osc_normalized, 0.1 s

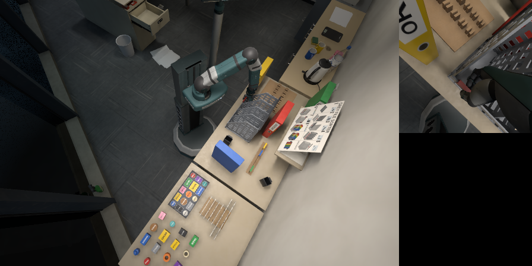R 176 382 880, -55 -23 -80, 74 31 -60, 3, tips 19 53 119, 23 71 99, 5 73 105. Base. Camera 655 -474 2286, -28 23 -93, 57 82 3

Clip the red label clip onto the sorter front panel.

[0.000, 0.001, -0.020, 0.000, 0.000, 0.000, 1.00, 0.000, 0.000, 0.000, 0.000, 0.000, 0.000, 0.000, 0.000, 0.000, 0.000, 0.000, 0.000]
